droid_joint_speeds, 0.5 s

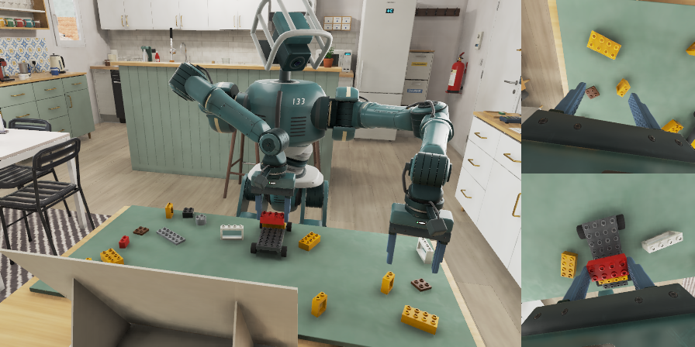R joints 115 2 -120 90 -62 63 73, 426 39 93, 1 1 -100, 3 -100 -1, 63. L joints 102 42 -113 59 -75 83 6, 581 366 107, -1 1 -100, -15 -99 -1, 77. Torso joints 350. Base. Camera 1256 180 546, -91 -19 -36, -21 98 1

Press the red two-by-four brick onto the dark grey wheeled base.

[-0.07, -0.03, -0.05, -0.01, -0.06, -0.07, 0.03, 0.53, 0.00, 0.00, 0.00, 0.00, 0.00, 0.00, 0.00, 0.30, 0.000, 0.000, 0.000, 0.000]
